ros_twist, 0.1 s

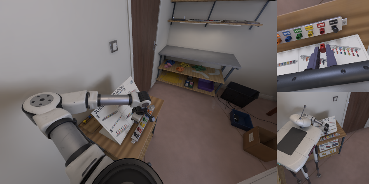R 582 -99 127, 11 12 -99, -74 68 0, 17. Base. Camera 251 -21 682, 72 -19 -66, -25 -97 0

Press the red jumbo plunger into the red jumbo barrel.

twist: {linear: {x: -0.020, y: -0.009, z: -0.135}, angular: {x: 0.00, y: 0.00, z: 0.00}}
gripper: {position: 0.000}
cmd_vel: {linear: {x: 0.000, y: 0.000}, angular: {z: 0.00}}
